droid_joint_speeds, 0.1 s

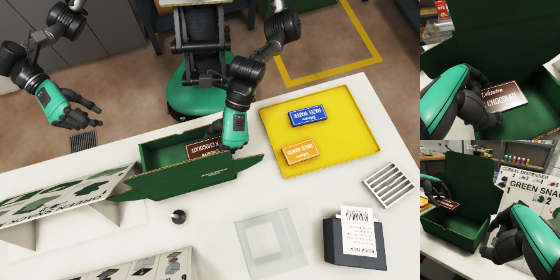R joints 56 42 -13 87 84 -75 3, 608 -229 1057, 3 58 -81, 90 34 27, 17, tips 15 24 124, 15 69 125, 7 43 74, -10 40 66, -21 39 59. L joints 62 15 -28 83 32 -76 56, 682 59 990, 13 -55 -83, -97 -25 1, 35, tips 15 -12 124, 15 -79 126, 6 -45 62, -10 -43 56, -22 -41 51. Torso joints 218. Base. Camera 886 104 1635, -33 -7 -94, 1 100 -8

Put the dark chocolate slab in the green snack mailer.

[0.02, 0.00, 0.00, 0.01, -0.01, -0.01, 0.02, 0.82, 0.000, 0.000, 0.000, 0.000, 0.000, 0.000, 0.000, 0.000, 0.000, 0.000, 0.000, 0.000, 0.000, 0.000, 0.000, 0.31, -0.04, -0.71, -0.49, 0.13, 0.51, 0.43, 0.79, 0.000, 0.000, 0.000, 0.000, 0.000, 0.000, 0.000, 0.000, 0.000, 0.000, 0.000, 0.000, 0.000, 0.000, 0.000, -0.006, 0.000, 0.000, 0.00]
